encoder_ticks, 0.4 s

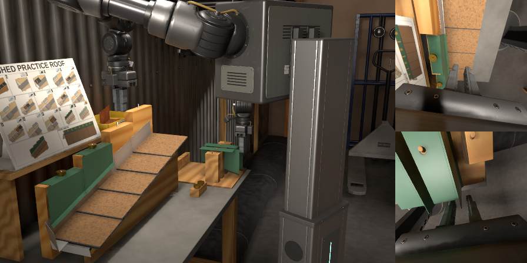R joints 77 44 -122 91 -49 -10 -70, 467 -371 127, 0 0 -100, 44 -90 0, 24. L joints 116 44 -118 125 -72 10 -87, 441 299 414, 0 0 -100, -96 -26 0, 14. Torso joints 923. Base. Camera -683 1040 652, 70 -68 -24, -70 -71 -1
2925,2545,660,3078,1489,1937,1252,24,3373,2545,701,3465,1232,2165,1058,14,923,0,0,2048

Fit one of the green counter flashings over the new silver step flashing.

2926,2544,660,3079,1488,1937,1253,0,3373,2545,701,3465,1232,2165,1058,14,923,0,0,2048
